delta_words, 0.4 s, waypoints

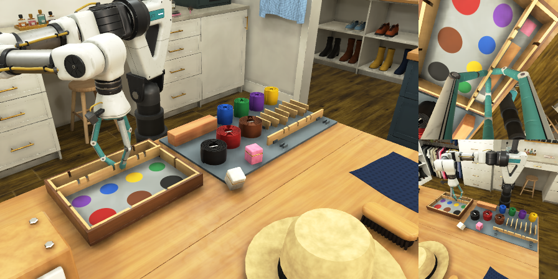R -235 502 761, -1 100 0, -67 0 74, 9, tips 0 -7 199, 12 7 199, -11 7 199. Base. Camera 543, 0 49 87, 100 1 0

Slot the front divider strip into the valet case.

R down 9 close 9t500516494i494488496m506488496 B500499500
